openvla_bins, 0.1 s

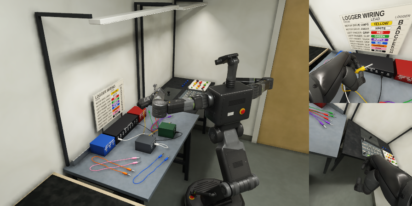R 592 -45 2311, 0 90 43, -67 -32 67, 16, tips 17 25 106, 17 69 108, 6 43 74, -10 40 66, -22 39 60. L -98 35 1957, -18 61 78, 97 -1 23, 1, tips 18 -35 106, 19 -57 107, 7 -45 63, -10 -43 55, -22 -42 51. Base. Camera 1947, -1 -90 -43

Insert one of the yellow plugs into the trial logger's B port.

128 128 128 128 128 128 42 128 128 128 128 128 128 128 128 128 128 128 128 128 128 128 118 147 124 123 114 121 0 128 128 128 128 128 128 128 128 128 128 128 128 128 128 128 128 128 128
